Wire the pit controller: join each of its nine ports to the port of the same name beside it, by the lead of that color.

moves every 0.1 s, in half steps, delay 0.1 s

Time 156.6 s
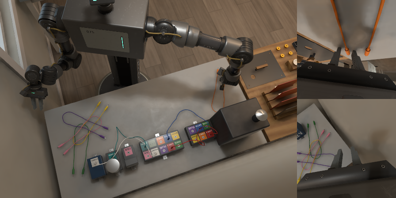C571 R353834353491576436401500514026e391835433 L639871426532582548417500556034e615752399

L500500500500500500466
L500500500
hold
hold
hold
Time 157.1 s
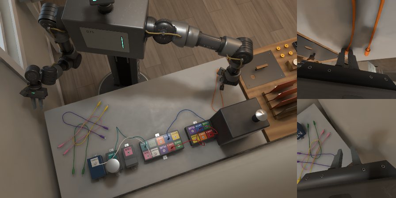C571 R353834353491576436401500514026e391835433 L639871426532582548417500556011e615752399

hold
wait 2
L500478500
L500456500
L500444502
L498446502
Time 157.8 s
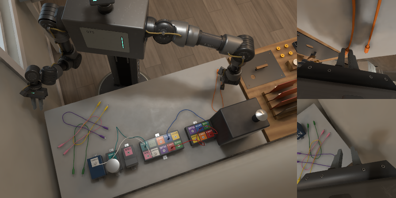C571 R353834353491576436401500514026e391835433 L639865426532582548417500556011e617746404

L500464500
hold
hold
hold
hold
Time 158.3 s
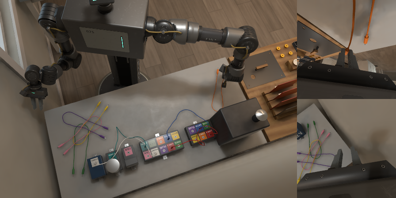C571 R353834353491576436401500514026e391835433 L639859426532582548417500556011e617742407

L490480488
L476462467498500498500
L462446444489504494500e500468524
L449446425477510486500
L437454405457518473500
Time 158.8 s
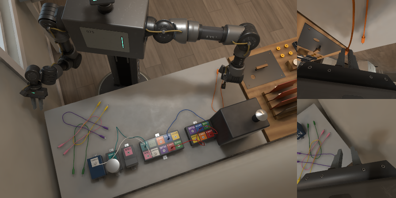C571 R353834353491576436401500514026e391834433 L634852418535583543418505557011e618737412

L429466392439520464500
L432474396434514467500
L440482411436506472500
L448486422441500477500
L456488432451496484500e489572421
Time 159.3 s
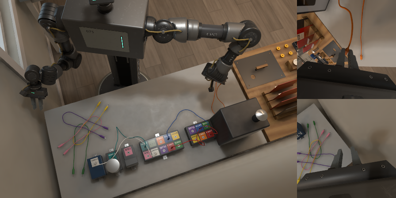C571 R352834353491576436401500514026e391834433 L620845397558582501430548553011e618737410

L467492447462494492500e484576417
L483498468479494497500e486556443
L498500490e496524474
L504500501e499506494
Le500500500
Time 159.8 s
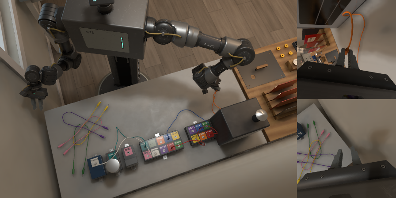C571 R352834353491576436401501514026e391835433 L613843386564575482433565535011e615750396

hold
hold
L482498479487496506500e504488512
L464494457472492513500e508476523
L453488437460490517500e508472523
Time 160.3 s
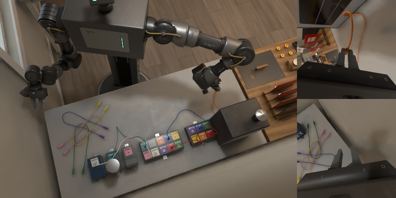C571 R353834353491576436401500514026e391835433 L612843385563575481432565533011e615750397

L445484424457488519500
L440482411453486520500
L439482401451484520500
L440478395450482518500
L444472394450480518500
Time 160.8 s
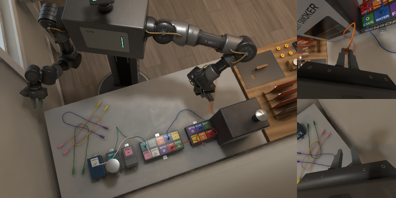C571 R352834353491576436401500514026e391835433 L598840363554573458419558497011e616748398

L450466395450478518500
L454466396452476518500
L463476399456472518500e487524458
L472488407462468517500
L480494418466468514500
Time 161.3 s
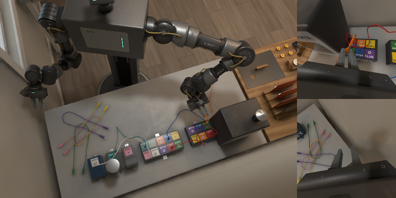C571 R352834353491576436401500514026e391835433 L588833338555561443417536459011e613753390

L487502435472466513500
L493502446474466515500
L499504458478466516500
L500502465480468514500
L502502473482470513500
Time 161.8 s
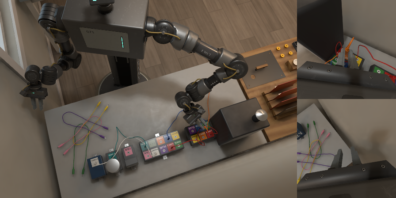C571 R352834353491576436401500514026e391835433 L585834324564556447430514430011e608764382

L503500481484472513500
L502500488488476512500
L501500496493486507500
hold
L500500500
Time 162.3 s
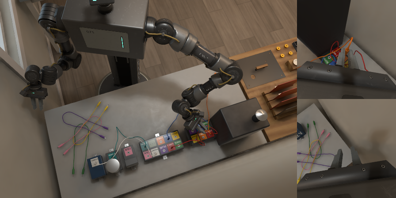C571 R352834353491576436401500514026e391835433 L586834320568557454444500417011e605768379

hold
hold
L509518490
L517540483
L517566483
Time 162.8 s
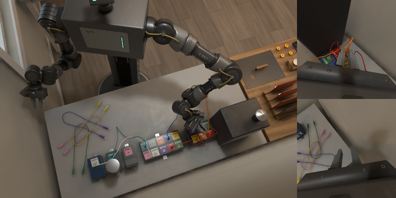C571 R352834353491576436401501514026e391835433 L587838319568557454444500417011e604771379

L511578490
L503572495
L500554498
L498538500
L498528502
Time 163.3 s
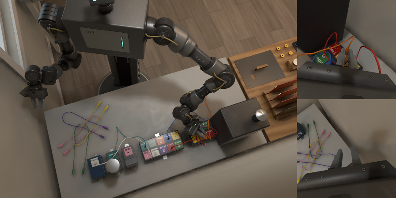C571 R353834353491576436401500514026e391835433 L588852317568557454444500417011e600780379

L500516502
hold
hold
hold
hold
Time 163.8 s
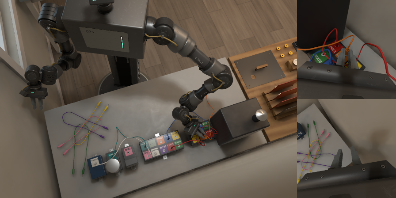C571 R352834353491576436401501514026e391835433 L589855317569557454444500417011e599782379

hold
hold
L498510500
L498518500
L498524500
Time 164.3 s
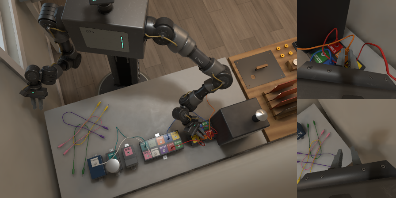C571 R352834353491576436401501514026e391835433 L589856317569556454444500417011e599783379

L498524500
L498528500
L498530500
hold
hold
